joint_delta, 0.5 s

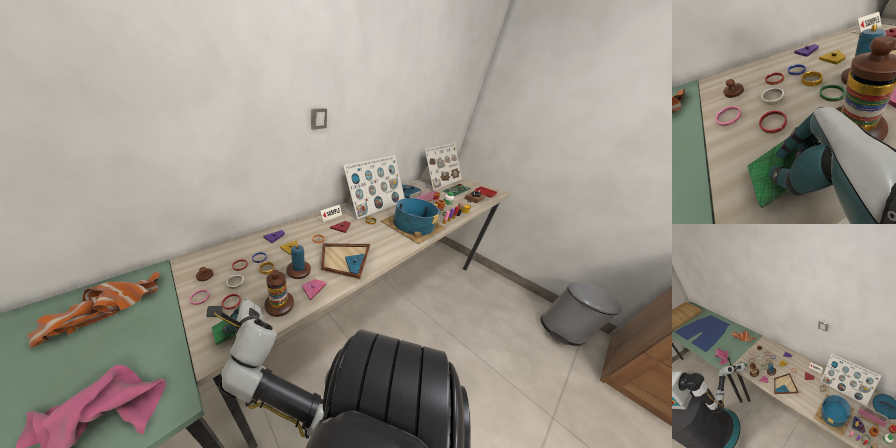R joints -8 11 117 -24 -62 101, 455 -344 45, 67 17 -72, 24 -97 0, 5, tips 15 31 125, 16 57 126, 7 44 69, -10 41 62, -22 39 56. Torso joints 324. Base. Head -68 31. Camera 50 -87 646, 29 -79 -54, -93 -38 5

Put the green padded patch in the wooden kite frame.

R537599578674517459495t500505499i501495498m500500500r500500500l500500500 B500500500
